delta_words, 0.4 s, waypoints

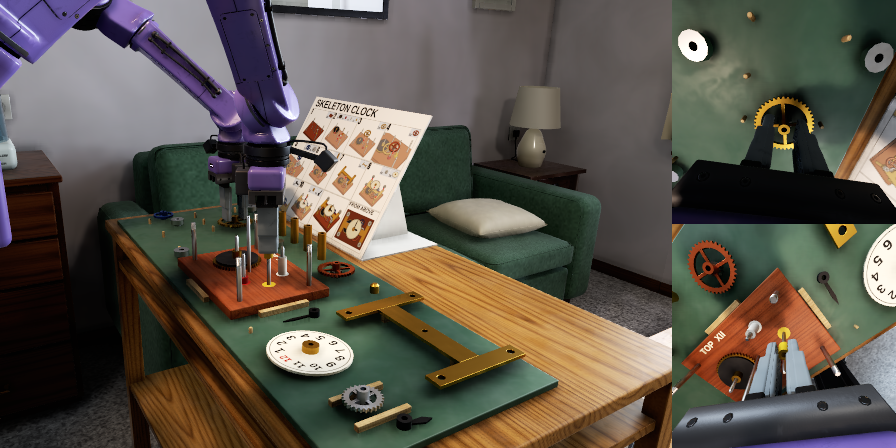R -95 287 816, 0 100 0, 5 0 -100, 12. L -206 344 1158, 0 100 0, 84 0 54, 26. Base. Camera 1179, 1 30 95, 100 -3 0

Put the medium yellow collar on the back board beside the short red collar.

R down 11 close 12 L down 2 B500500500
